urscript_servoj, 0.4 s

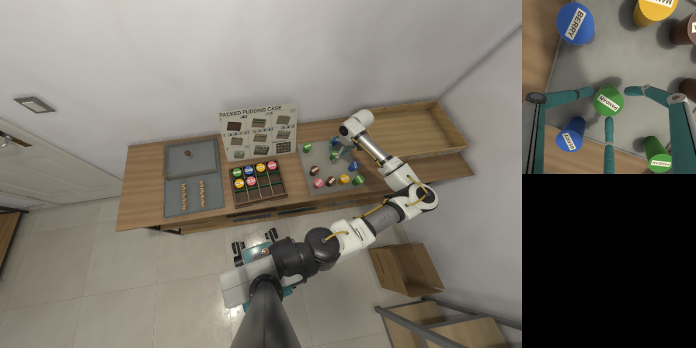R joints 75 89 -72 102 89 -89 -61, 454 -606 58, 0 0 -100, 28 96 0, 59, tips 0 -36 199, 31 18 199, -31 18 199. Torso joints 298. Base. Camera 99 -31 979, 38 -12 -92, -32 -95 -1
servoj([1.3010, 1.5488, -1.2483, 1.7829, 1.5522, -1.5486, -1.0581])
rq_move(169)
set_thumb([0.000, -0.036, 0.199])
set_index([0.031, 0.018, 0.199])
set_middle([-0.031, 0.018, 0.199])
set_torso([0.298])
set_base([0.000, 0.000, 0.0000])

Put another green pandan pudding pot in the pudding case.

servoj([1.2989, 1.5493, -1.2497, 1.7838, 1.5508, -1.5434, -1.0575])
rq_move(181)
set_thumb([0.000, -0.032, 0.199])
set_index([0.027, 0.016, 0.199])
set_middle([-0.027, 0.016, 0.199])
